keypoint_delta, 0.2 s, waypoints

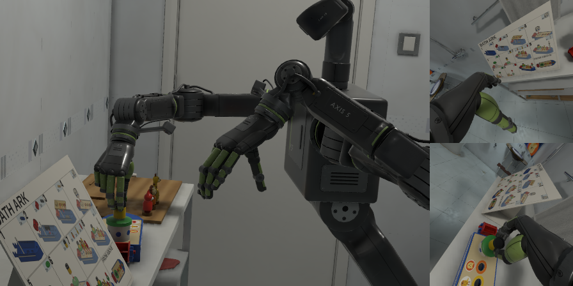R -190 485 1572, -1 100 0, -19 0 -98, 21, tips 14 27 124, 24 63 126, 7 62 125, -10 40 60, -21 40 55. L 54 346 1254, 1 100 0, 91 0 42, 96, tips 15 12 123, 21 -106 124, 4 -106 125, -13 -107 122, -28 -104 102. Base. Camera 613, 1 21 98, 100 -6 0

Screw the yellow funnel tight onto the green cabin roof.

R499500501507500480495500515t503517496i498490497m500495498r500500498l500500499 L500500500
